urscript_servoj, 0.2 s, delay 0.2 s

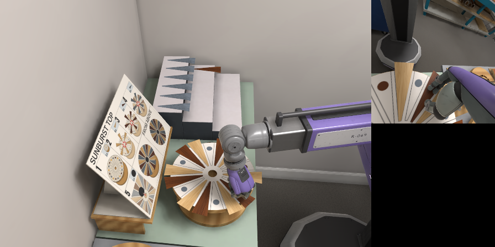R joints -14 89 74 10 -97 -125, 565 136 156, 32 -27 -91, -70 58 -42, 22, tips 15 29 122, 24 66 123, 6 66 123, -8 31 78, -18 32 70. Torso joints 691. Base. Camera 602 826 1109, 12 -71 -69, -99 -13 -4
servoj([-0.2479, 1.5601, 0.074, 0.1721, -1.6853, -2.1869])
rq_move(196)
set_thumb([0.015, 0.029, 0.122])
set_index([0.024, 0.066, 0.123])
set_middle([0.006, 0.066, 0.123])
set_ring([-0.008, 0.031, 0.078])
set_little([-0.018, 0.032, 0.070])
set_torso([0.691])
set_base([0.000, 0.000, 0.0000])

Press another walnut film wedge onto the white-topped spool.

servoj([-0.2582, 1.5461, 0.070, 0.1732, -1.6700, -2.1798])
rq_move(194)
set_index([0.023, 0.066, 0.123])
set_middle([0.006, 0.067, 0.123])
set_ring([-0.008, 0.030, 0.077])
set_base([0.000, 0.000, -0.0001])
